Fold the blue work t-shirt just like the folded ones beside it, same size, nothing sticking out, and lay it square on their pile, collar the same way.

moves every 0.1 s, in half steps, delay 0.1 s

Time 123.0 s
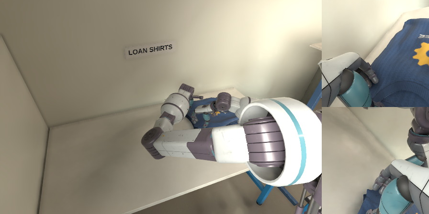C538 R564725490501600499424501566050t521523653i530593655m506593654e694686443 L548724532500600500482500402050t521477653i530407655m506407655e495673402

hold
hold
hold
hold
hold
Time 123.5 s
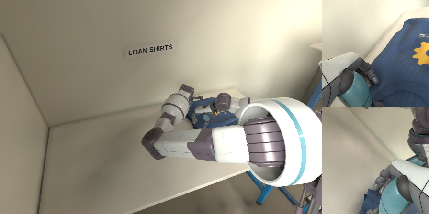C538 R564725490501600499425501566050t521523653i530593655m506593654e694686443 L548724532500600500482500402050t521477653i530407655m506407655e496674402

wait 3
R500504502 L500502500
R500506502 L500504500
R500506500 L500506500
R500504498 L500506500
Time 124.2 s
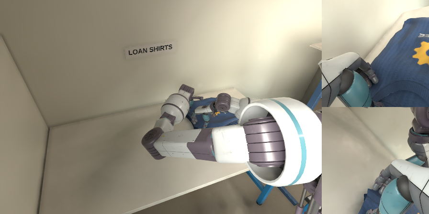C538 R564726491501600499425501566050t521523653i530593655m506593654e694686443 L548725532500600500482500402050t521477653i530407655m506407655e496674402

R500504500 L500506500
R500504500
R500504500 L500506500
R500506500
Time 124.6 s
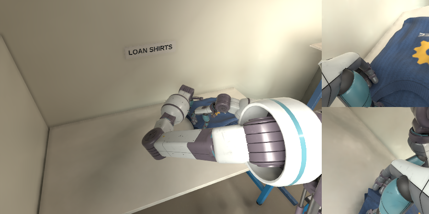C538 R564727490501600499425501566050t521523653i530593655m506593654e694687442 L548725532500600500482500402050t521477653i530407655m506407654e496674402

R500506500 Lm500499500
R500506500
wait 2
L500506500
Lt501500500
Rt501501501
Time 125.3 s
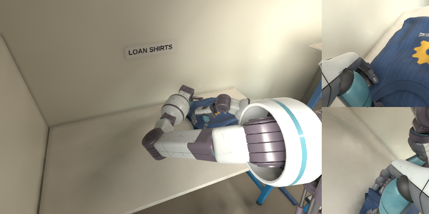C538 R564727490500600499425501566050t521523653i530593654m506593654e694687442 L548726532500600501482501402050t521477653i530407655m506407654e496674402

hold
L500504500m501499501
hold
R500504500t501500500
hold
Ri501499500
Lm500498501
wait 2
Rt501501500 Lm500499501
R500506502t501502500i499499500 Lt500499500i500501500m499500500
Rt501509499i499495500m500498500 L502506498t501490499i500507499m500503499
Rt501516497i499491498m500495499 Lt501481497i500512498m500506499
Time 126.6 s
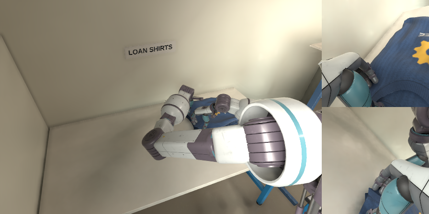C538 R564727490501600499425501566050t521523654i530593655m506593654e693687442 L548725532500600501482501402050t521477653i530407655m506407655e496674402

Rt501519496i500489498m500494499 Lt501478495i500514497m501508498
R500504502t501512498i500492499m500495499 L500506500t501487497i500509498m500507499
Rt500502500i500497500 Lt500497500i500503500
R500504500t500497502i500500501 L498504498t499504502i500499501m500502501
